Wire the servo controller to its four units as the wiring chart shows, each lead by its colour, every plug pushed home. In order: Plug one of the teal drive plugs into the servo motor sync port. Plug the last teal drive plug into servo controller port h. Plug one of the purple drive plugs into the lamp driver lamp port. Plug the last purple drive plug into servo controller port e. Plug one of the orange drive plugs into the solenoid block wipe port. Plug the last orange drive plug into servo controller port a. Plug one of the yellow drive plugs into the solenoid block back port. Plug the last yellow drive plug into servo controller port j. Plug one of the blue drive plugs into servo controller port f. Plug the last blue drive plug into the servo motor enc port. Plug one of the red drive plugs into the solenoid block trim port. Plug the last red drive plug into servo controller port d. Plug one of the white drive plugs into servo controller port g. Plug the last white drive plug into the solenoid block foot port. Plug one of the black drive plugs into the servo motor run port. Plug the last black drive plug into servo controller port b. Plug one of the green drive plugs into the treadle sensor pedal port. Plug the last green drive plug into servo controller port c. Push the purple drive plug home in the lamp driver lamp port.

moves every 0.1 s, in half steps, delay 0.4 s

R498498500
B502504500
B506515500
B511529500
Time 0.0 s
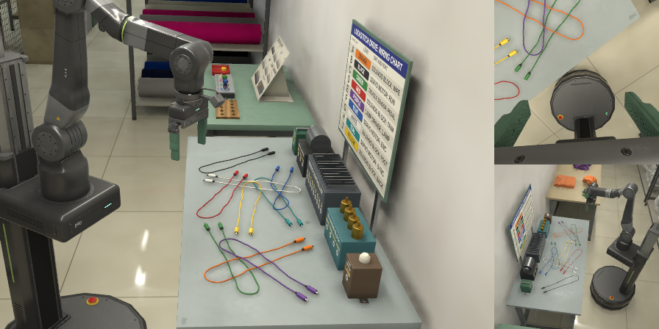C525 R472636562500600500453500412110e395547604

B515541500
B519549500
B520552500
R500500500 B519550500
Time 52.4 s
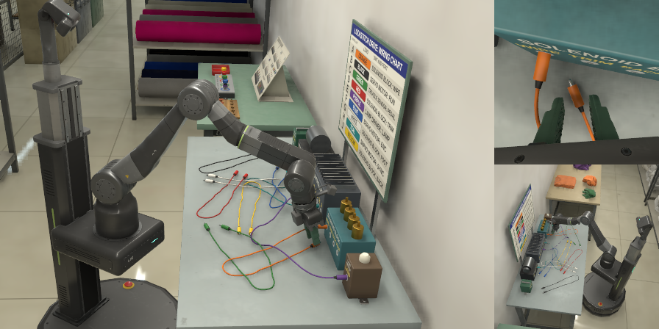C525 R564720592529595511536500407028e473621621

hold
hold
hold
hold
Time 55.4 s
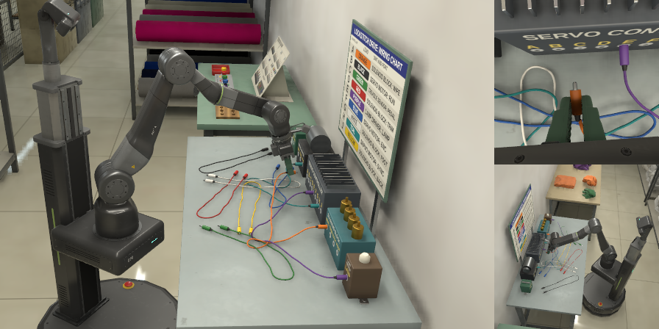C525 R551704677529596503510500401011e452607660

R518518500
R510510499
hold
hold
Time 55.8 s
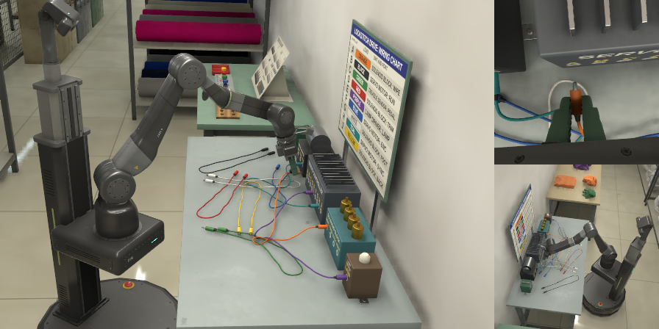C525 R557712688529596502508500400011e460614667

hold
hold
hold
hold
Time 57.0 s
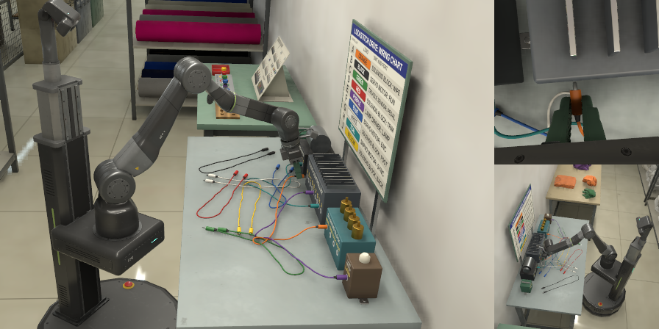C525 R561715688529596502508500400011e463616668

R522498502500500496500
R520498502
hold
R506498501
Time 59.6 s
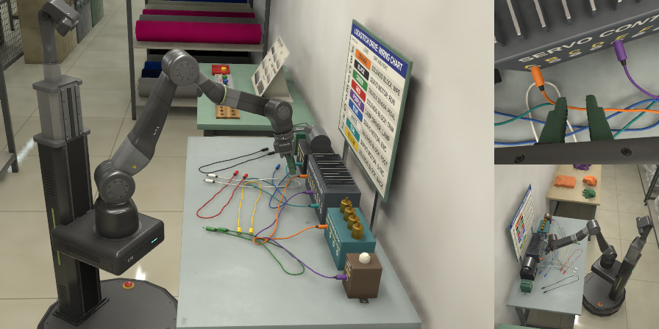C525 R552704674529596494481500402021e453608660

R445506400500572500500
R445508400500572500500
R443510398500568502500
R443514396500564502500
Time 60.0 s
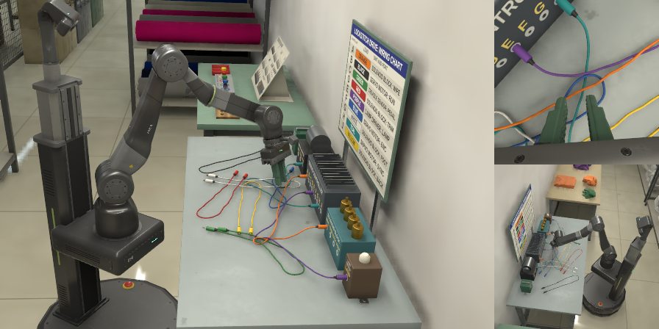C525 R538704649521595479429500430021e446603652

R447516403498556500500
R452520415498544500500
R462518436500530500500
R476514458500516500500
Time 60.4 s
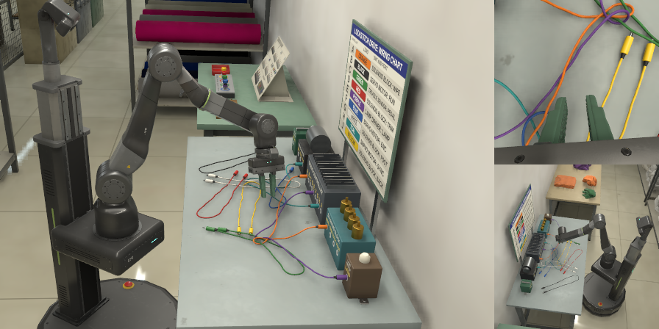C525 R526706626507596472403500476021e444601645

R486508477
R493504489498502502500
hold
R500500502500500500500
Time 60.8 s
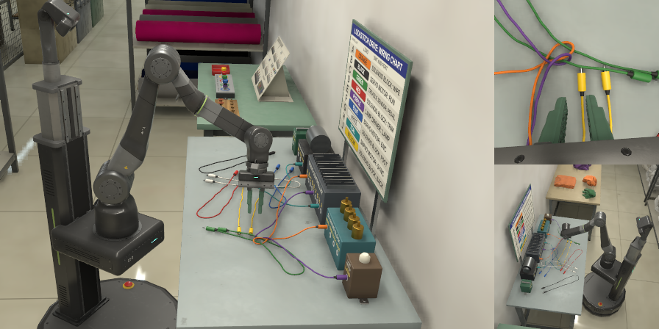C525 R517710610499596471400501505021e444601640

hold
R498506498
R498516496
R498530496
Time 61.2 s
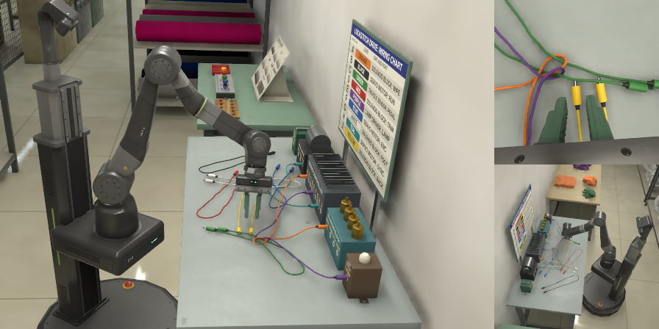C525 R516711608498595470400500507021e444601640

R500540496498500500500
R498540496
R498534500
R498522500
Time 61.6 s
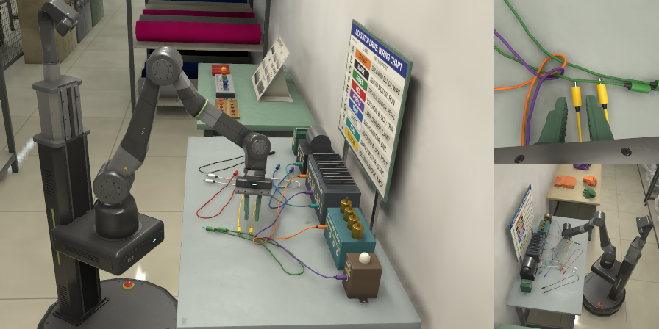C525 R516714607498595470400500507021e445602640

R498514500
R498506500500500500479
hold
hold
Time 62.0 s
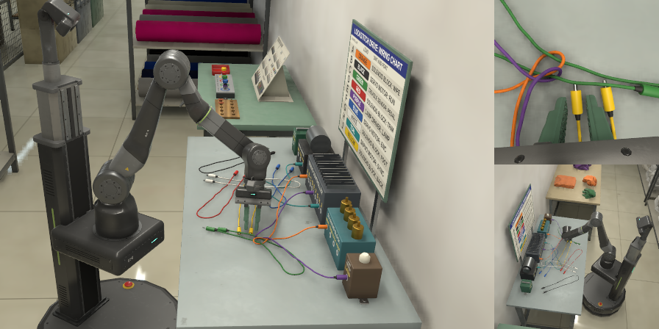C525 R516723607498595470400500507021e451604640

hold
hold
hold
hold
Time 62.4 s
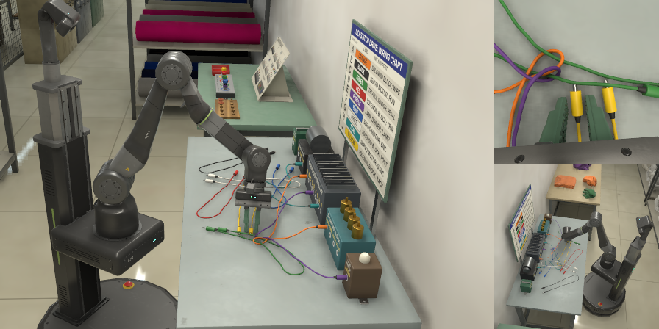C525 R516724607497595469400500507012e452605640

hold
R499492508
R501480514500498498500
R503460510500496498500
R508444499500490500500
R517434488500472500500
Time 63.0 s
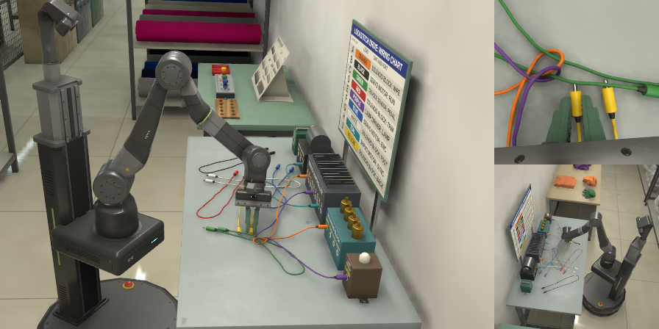C525 R516724607497595470400500507011e452605640

R530432477500456500500
R548446462500440500500
R561464451500430500500
R567478448500424500500
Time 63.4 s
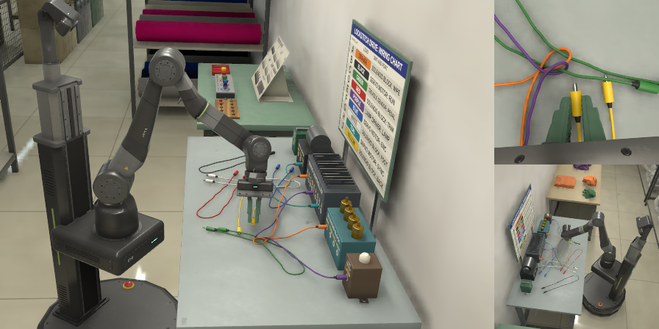C525 R518714608500595469400500500011e447603640

R565486450500422500500
R563494452500422500500
R563496452500424500500
R567500452500424500500
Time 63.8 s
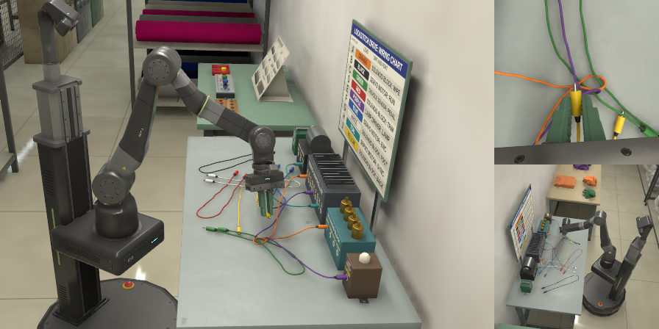C525 R529704600514595473411500454011e444601637

R569504454500424498500
R570512458498428498500
R570518464498438500500
R562526478500456500500
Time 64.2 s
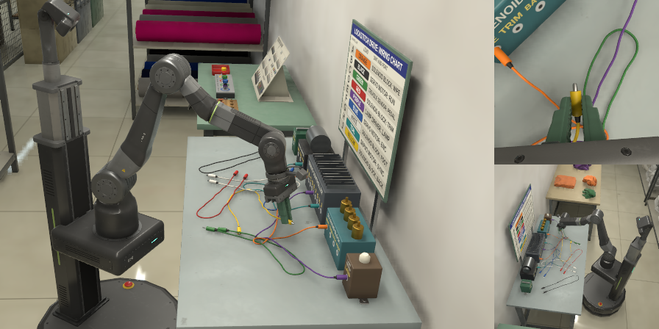C525 R544703589526596486451500413011e451605630

R549532489500472498500
R536530497500486498500
R528526503
R518518504
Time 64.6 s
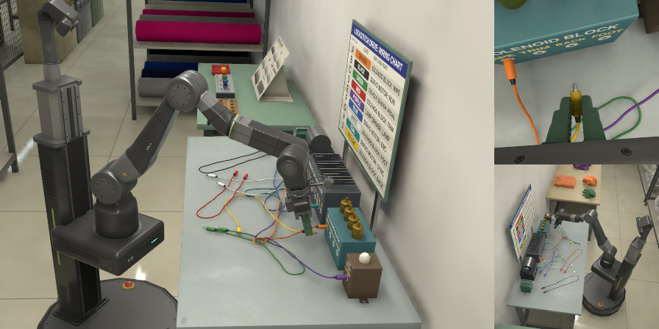C525 R560707580529596500499500400011e464614621

R510510501
hold
R500500500
hold
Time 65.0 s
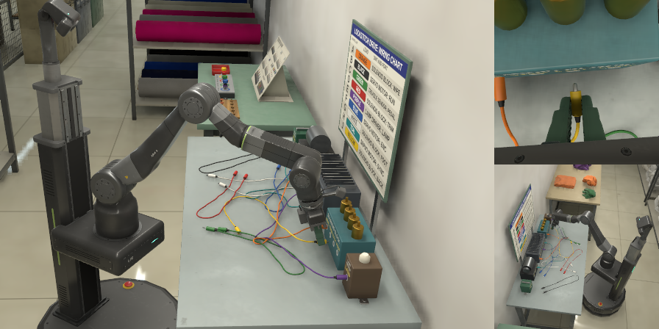C525 R568713579530595503508500400011e473622618

hold
R502498500
R506498501
R508500503
R508500503498500500500
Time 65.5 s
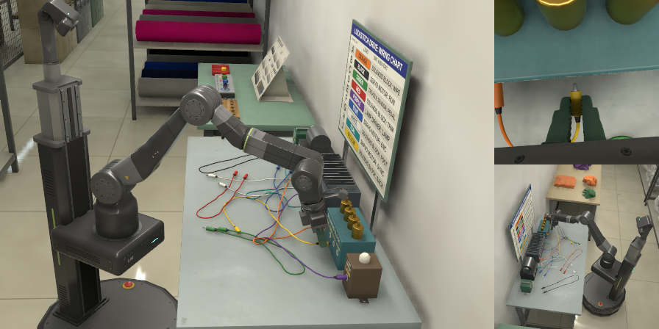C525 R569714579530595503508500400011e474623618

R512498501
R516498502
R520498502
R522498502
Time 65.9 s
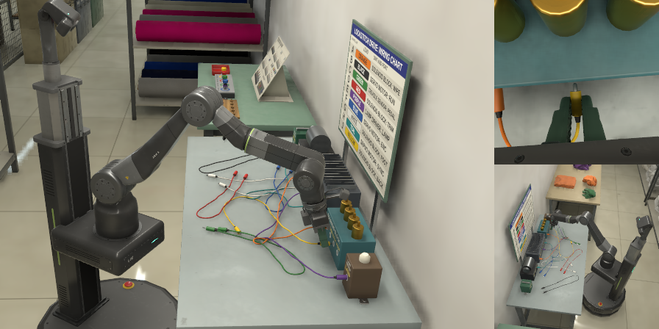C525 R570714580530595503508500400011e475624618

hold
hold
R506498501
R500498500
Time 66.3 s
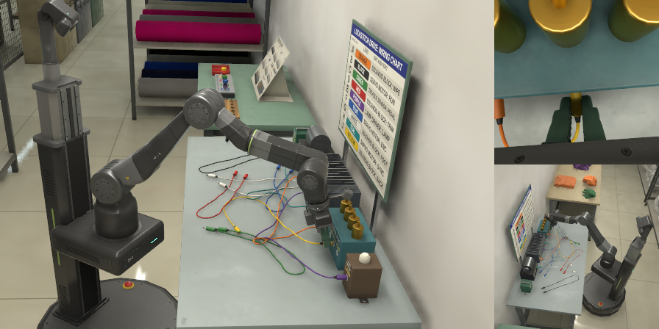C525 R572714580528596502508500400011e478627618

R498498500
hold
hold
R500498502500500500510
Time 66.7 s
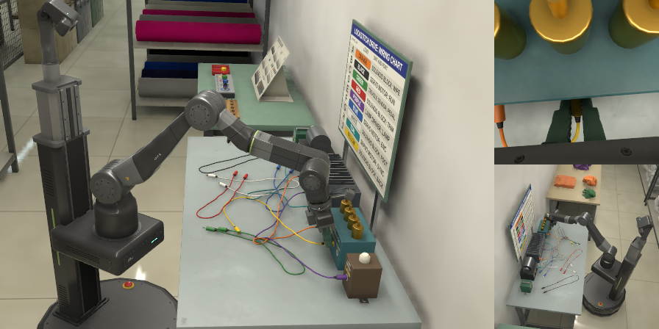C525 R573714580528596502508500400011e478627618

hold
hold
hold
R496492500
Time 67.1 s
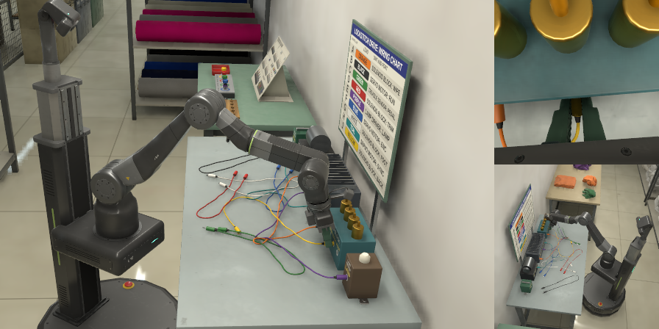C525 R573714580529596502508500400011e477626618

R490480499
R480468500500502500500
R470458503500506500500
R451458511500516500500
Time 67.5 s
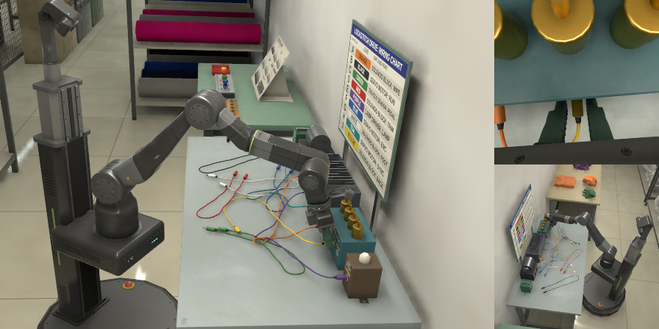C525 R573714580529596502508500400021e478626618

R429466523500528498500
R412480534500542500500
R404490541500552500500
R402498543500558500500
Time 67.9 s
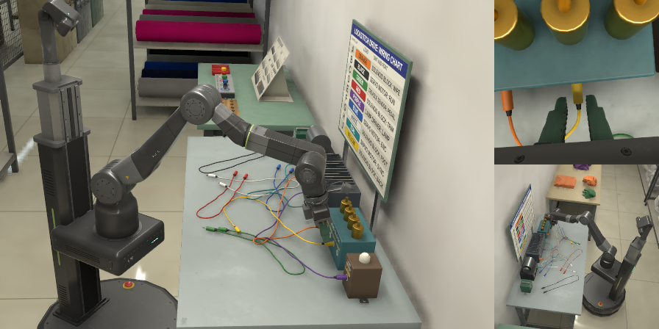C525 R569708580529596501506500400021e473622619

R402502543500562500500
R402508541500564502500
R402510543502564502500
R402512543502562500500
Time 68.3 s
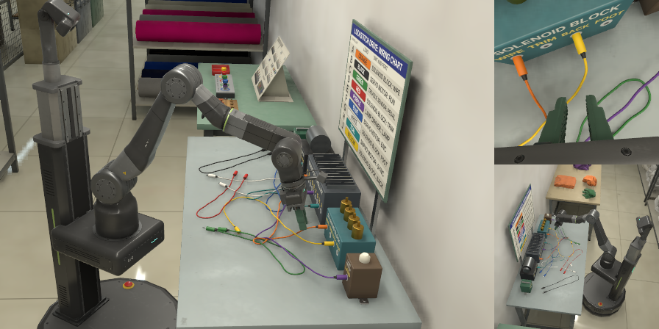C525 R549704588529595491470500404021e453606628

R402516543500558500500
R408518542500548500500
R420520537500536500500
R439518526500524500500
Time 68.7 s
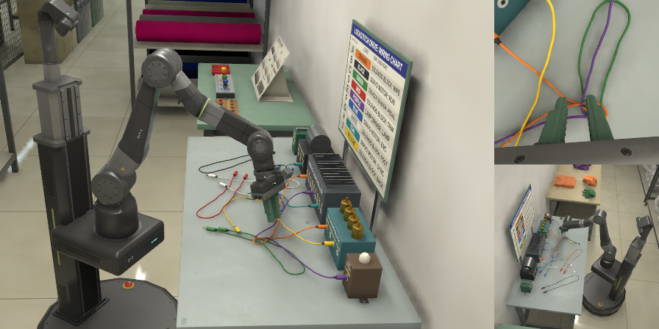C525 R530705597522596480434500425021e443601634

R460514516502514502500
R477510510502506502500
hold
hold
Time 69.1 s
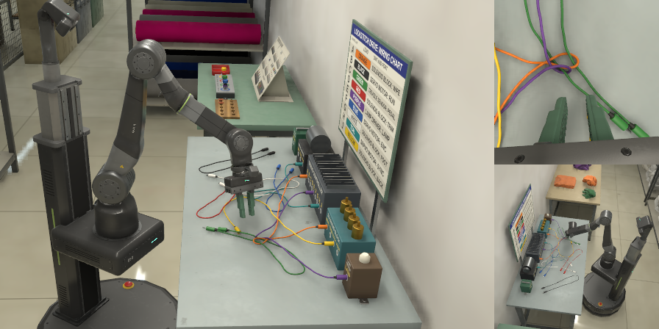C525 R511709606514595473411500453021e432597638

R500498500
hold
hold
hold
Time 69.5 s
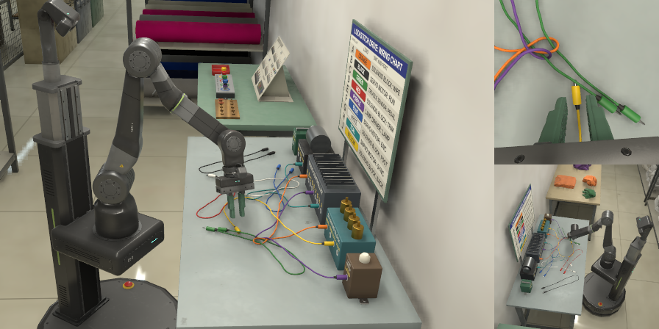C525 R505712609512596473409500459021e429596639

R500500500
hold
R500500500
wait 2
R500512498
R500526498498500498500
R500538498498498498500
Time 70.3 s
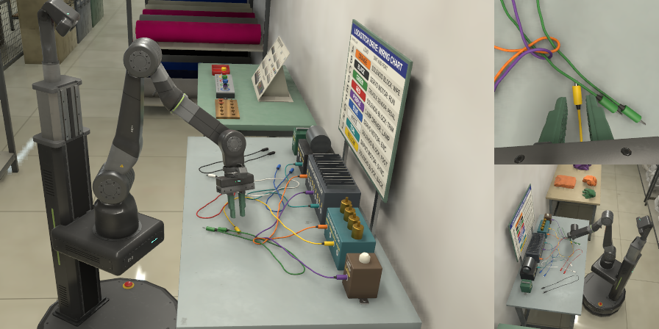C525 R505712609512596473409500459021e430596639

R498542498
R498538498
R498528498
R498518500
R500510500500500500479
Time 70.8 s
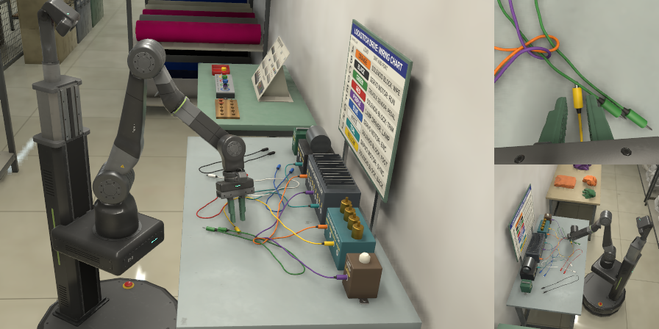C525 R505717608513595472409500459021e434597639

hold
hold
hold
hold
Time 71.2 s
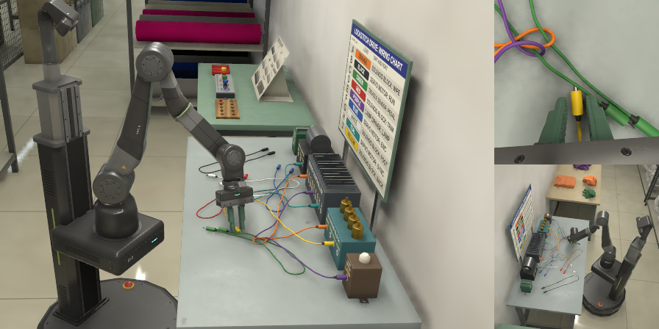C525 R505724608513595472409500458021e439599639

hold
hold
hold
R500488500
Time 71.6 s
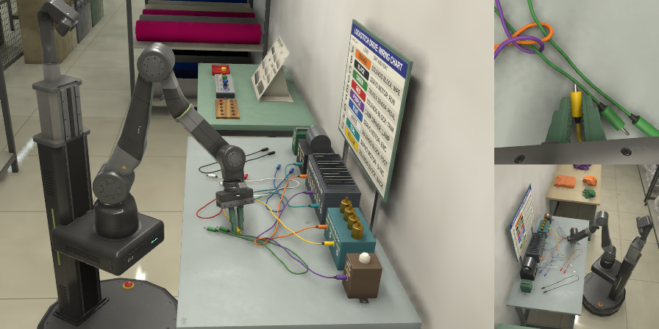C525 R506724608513595472409500458012e439599639

R504472500500498500500
R510454503500494500500
R517440508500486500500
R539432514500470500500
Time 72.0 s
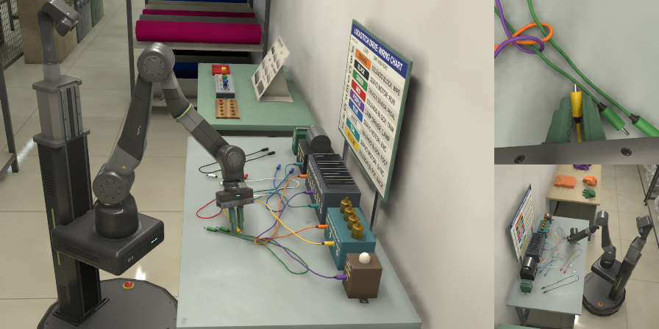C525 R506724608513595472409500458011e439599639

R560436522500456500500
R578452529500446500500
R585468532500438500500
R589482533500436500500
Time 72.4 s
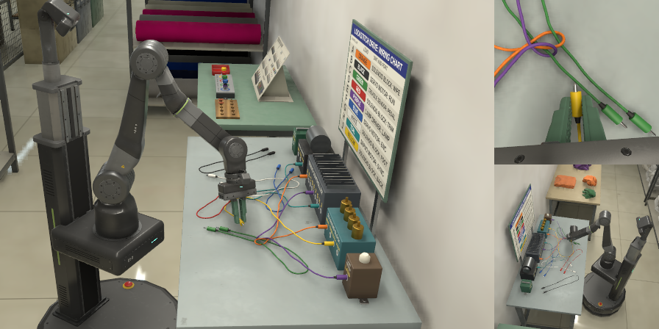C525 R508715609514595473412500453011e433597639

R589492535502434500500
R591502535502434500500
R591506533500438500500
R588514530500444500500
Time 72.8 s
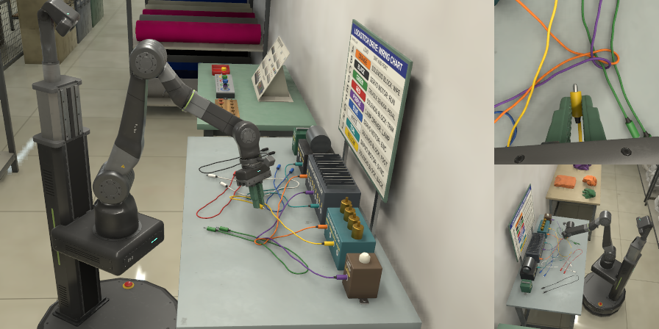C525 R524704615523595480437499423011e435598640

R584522526500452498500
R569530519500466498500
R551532511500482498500
R536528505500492498500
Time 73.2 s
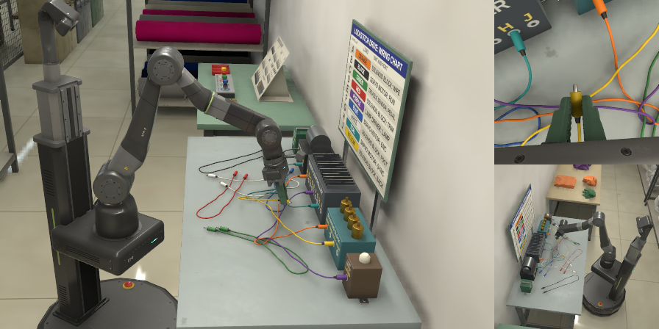C525 R545704622529596494481499402011e448603640

R524522502
R514516501500500500500
R508508501
R502502498
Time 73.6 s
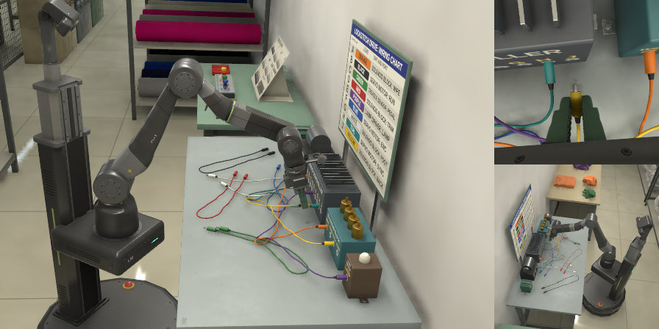C525 R561710626529596502507500400011e462611640

hold
hold
R498498500
hold
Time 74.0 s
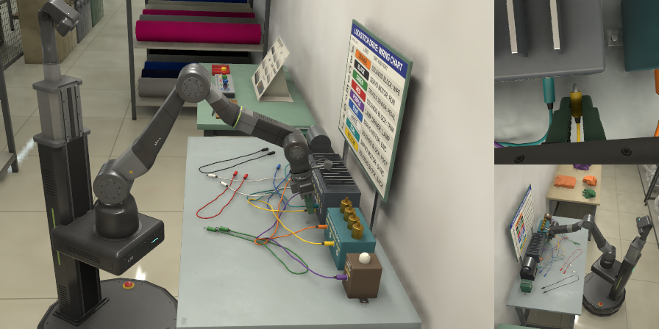C525 R565714627529596502508500400011e467615640

R502498500
R506498501
R508498501
R510496501
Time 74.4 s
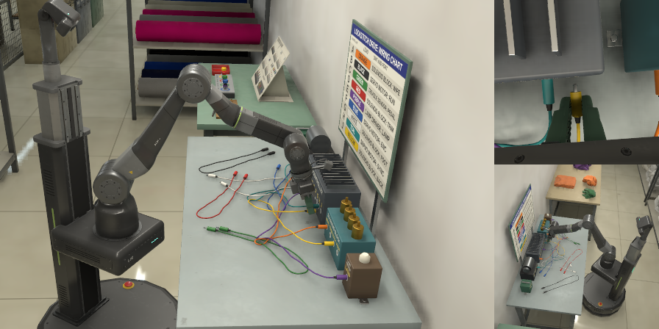C525 R565715627529596502508500400011e467615640

R512496501
R516498502
R518498502
R522500502
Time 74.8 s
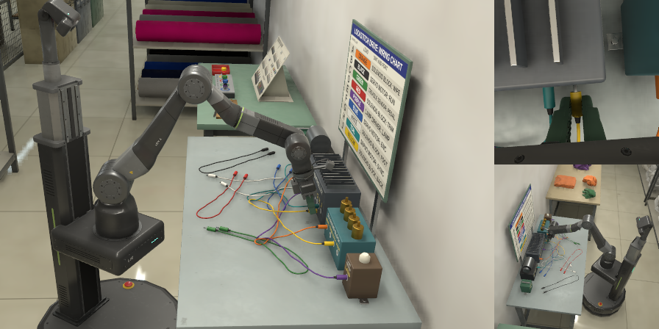C525 R566715627529596502508500400011e468615640

hold
hold
R506498501
R500498500
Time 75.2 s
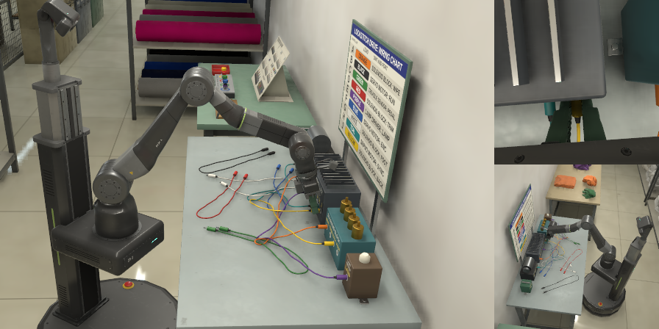C525 R568714627528596502508500400011e470617640

R498498500
hold
hold
R500498500502500500510
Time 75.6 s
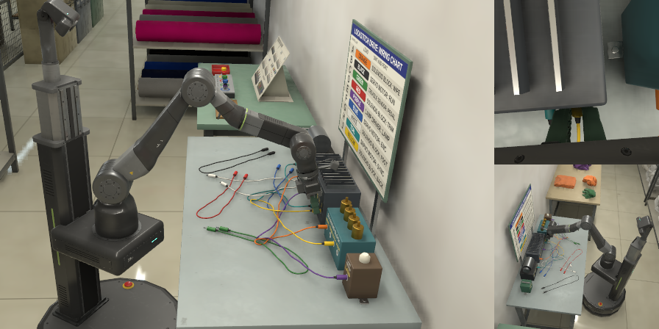C525 R569714627528596502508500400011e471618640

hold
hold
hold
hold
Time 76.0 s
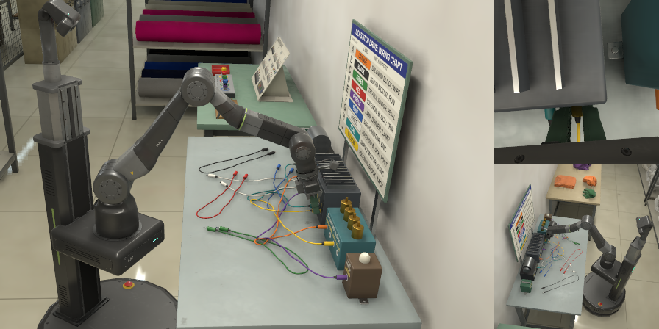C525 R569714627529596502508500400011e470617640

hold
R494490499
R488478499
R481464508500498498500
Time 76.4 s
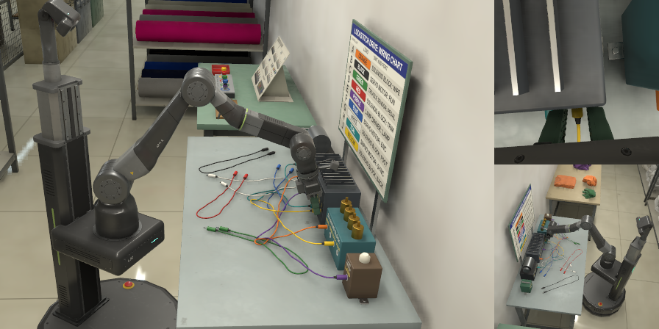C525 R570715627529596503508500400021e471617640

R476452524500496498500
R471454555500490496500
R471468590501482492500
R473484616501476488500
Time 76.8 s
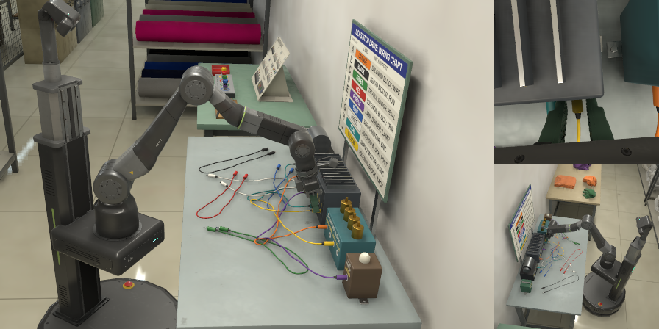C525 R568712627529596503508500400021e469616640

R474494626503472486500
R476500628505468486504
R478502628507466485500
R478502630507466485505
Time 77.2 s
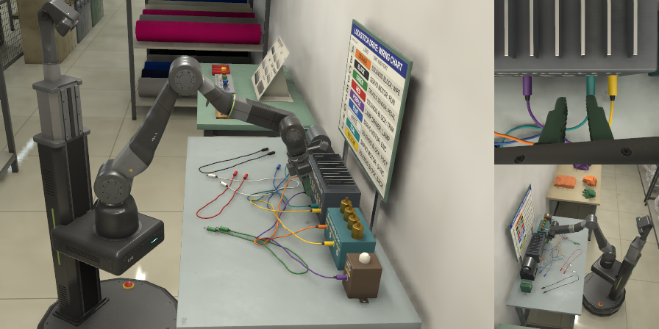C525 R563704642533594506518500402021e460610645

R478502630507466485500
R480504631509466487500
R484506631509468489500
R490508626509472491504
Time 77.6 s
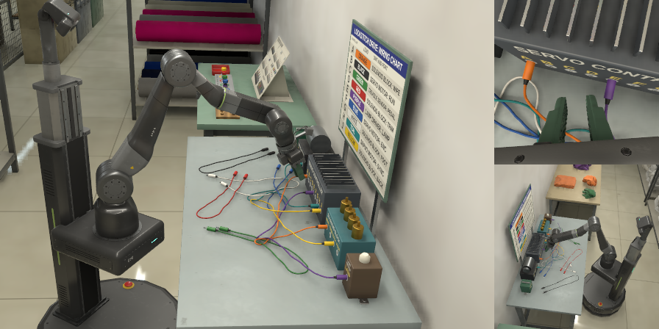C525 R558704671541590518541500409026e454607653

R495512612509478493500
R500512586507486495500
R503508557504492496500
R503504530
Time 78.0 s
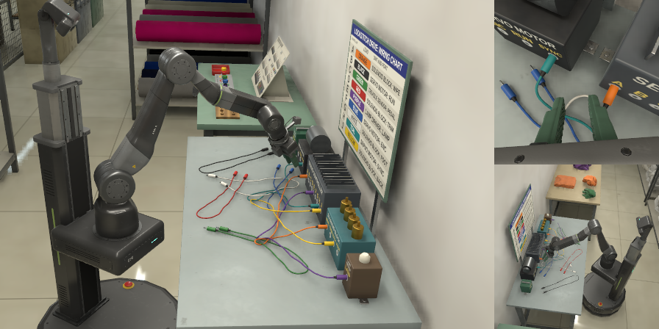C525 R555706700543584533562499422031e452608661

hold
hold
hold
hold
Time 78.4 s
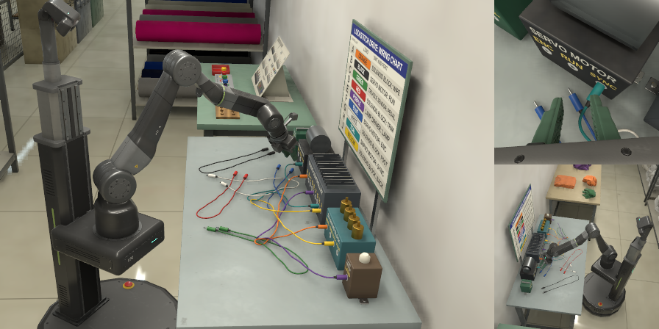C525 R555708718542581540569500428030e455612669

hold
hold
hold
R498496498500500500476
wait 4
